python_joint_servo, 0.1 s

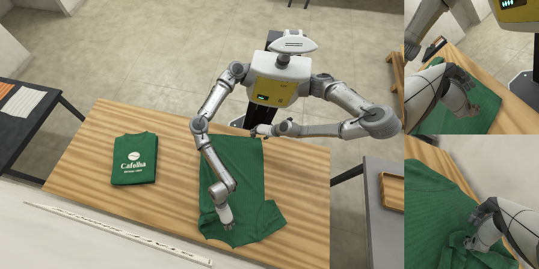R joints 76 35 -77 68 76 -43 17, 828 -89 37, 0 1 -100, 81 58 0, 41, tips 14 22 134, 25 79 135, 6 80 135, -11 80 131. L joints 118 48 -130 143 18 -6 68, 337 -7 123, 0 -1 -100, 19 98 -1, 43, tips 14 -21 134, 25 -80 135, 6 -80 135, -12 -81 131. Torso joints 640. Base. Camera 939 -128 1220, -42 -18 -89, -28 96 -6
right.servo_j([1.327, 0.611, -1.348, 1.187, 1.321, -0.759, 0.300])
right.gripper.move(0.041)
right.move_thumb(0.014, 0.022, 0.134)
right.move_index(0.025, 0.079, 0.135)
right.move_middle(0.006, 0.080, 0.135)
right.move_ring(-0.011, 0.080, 0.131)
left.servo_j([2.059, 0.834, -2.268, 2.502, 0.306, -0.110, 1.186])
left.gripper.move(0.043)
left.move_thumb(0.014, -0.021, 0.134)
left.move_index(0.025, -0.080, 0.135)
left.move_middle(0.006, -0.080, 0.135)
left.move_ring(-0.012, -0.081, 0.131)
torso.move(0.640)
base.move(0.000, 0.000, 0.000)

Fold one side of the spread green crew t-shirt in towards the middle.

right.servo_j([1.334, 0.612, -1.351, 1.190, 1.319, -0.763, 0.306])
left.servo_j([2.053, 0.833, -2.267, 2.501, 0.304, -0.113, 1.185])
left.move_index(0.025, -0.081, 0.136)
left.move_ring(-0.012, -0.081, 0.132)
torso.move(0.642)
